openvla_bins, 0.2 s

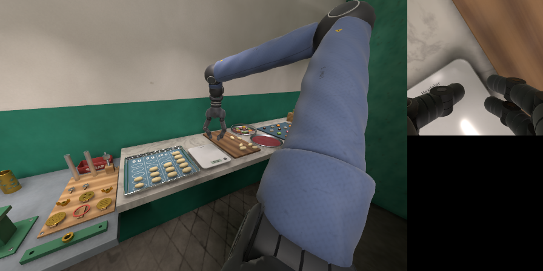R 67 3 822, -1 93 37, 99 6 -14, 26, tips 0 -25 177, 15 24 178, -15 23 179. Base. Head -56 22. Camera 406, 0 -92 -38

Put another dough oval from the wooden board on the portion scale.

157 120 151 129 110 120 43 128 128 128 128 128 128 128 128 128 128 128 128 128 128
